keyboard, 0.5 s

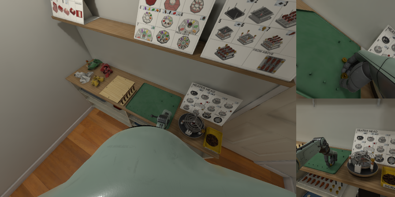R 155 921 389, 0 100 0, 53 0 85, 18, tips 20 36 148, 31 73 150, 8 73 150, -14 49 72. Base. Camera 1807, 0 83 56, 100 0 0

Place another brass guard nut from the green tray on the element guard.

> d23 r64 w1 q6 x15 thumb 1 2 -1 index 0 -1 0 ring 0 1 -3
